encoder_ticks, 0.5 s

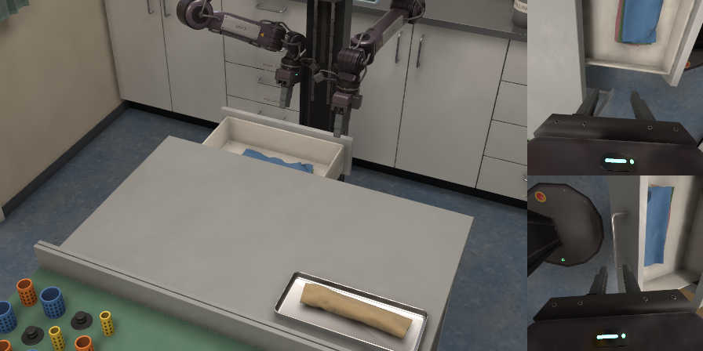R joints 42 17 -143 109 8 -83 42, 111 -65 828, 37 0 -93, 93 0 37, 28. L joints -36 8 -8 126 5 -76 -84, 316 201 926, 24 0 -97, -97 0 -24, 58. Torso joints 905. Base. Camera 1916 695 2069, -71 -33 -62, -41 91 -1
2528,2246,422,3293,2140,1105,2523,28,1639,2137,1955,3482,2103,1188,1095,58,905,0,0,2048

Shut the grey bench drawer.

2500,2236,434,3199,2134,1170,2524,28,1630,1997,2108,3495,1980,1227,1014,58,905,0,0,2048
